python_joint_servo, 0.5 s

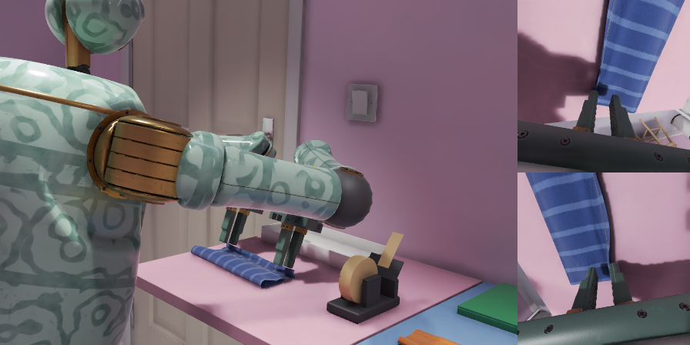R joints 89 21 -79 79 139 -128 19, 511 -94 33, -34 2 -94, 94 -6 -34, 19. L joints 93 19 -84 75 140 -127 10, 521 96 32, -34 2 -94, -94 4 34, 19. Torso joints 215. Base. Camera -295 -891 414, 66 73 -18, 74 -67 3
right.servo_j([1.555, 0.360, -1.374, 1.384, 2.423, -2.240, 0.328])
right.gripper.move(0.019)
left.servo_j([1.618, 0.324, -1.469, 1.307, 2.445, -2.213, 0.171])
left.gripper.move(0.019)
torso.move(0.215)
base.move(0.000, 0.000, 0.000)

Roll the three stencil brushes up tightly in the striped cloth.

right.servo_j([1.599, 0.363, -1.371, 1.512, 2.345, -2.193, 0.412])
right.gripper.move(0.009)
left.servo_j([1.597, 0.406, -1.370, 1.498, 2.313, -2.075, 0.189])
left.gripper.move(0.009)
